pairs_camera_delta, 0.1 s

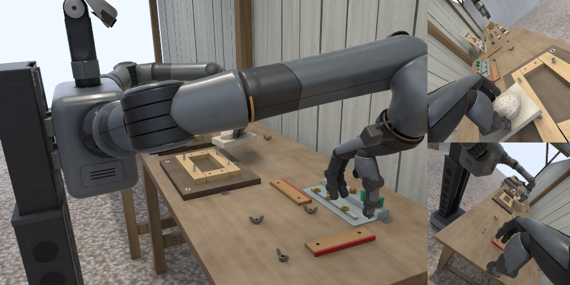R 232 94 620, 5 94 32, -36 -28 89, 54, tips 17 12 124, 27 82 125, 6 82 125, -13 40 66. L 71 -38 1377, 7 94 33, -51 -25 82, 42, tips 18 -13 124, 26 -74 125, 6 -69 125, -14 -43 57. Base. Camera 542, -6 -94 -32

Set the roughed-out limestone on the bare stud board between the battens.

R: position x=-1 y=+0 z=-1 rotation rx=+0.0 ry=+0.0 rz=+0.0 thumb thumb_x=+0 thumb_y=+0 thumb_z=+0 index index_x=+0 index_y=+0 index_z=+0 middle middle_x=+0 middle_y=+0 middle_z=+0 ring ring_x=+0 ring_y=+1 ring_z=-1 | L: position x=-11 y=+0 z=-7 rotation rx=+0.5 ry=+8.5 rz=+2.9 grip=-15 thumb thumb_x=+6 thumb_y=-56 thumb_z=-25 index index_x=-3 index_y=+32 index_z=-11 middle middle_x=+0 middle_y=+28 middle_z=-15 ring ring_x=+0 ring_y=+0 ring_z=+0 | base forward=+0 left=+0 turn_left=+0.0
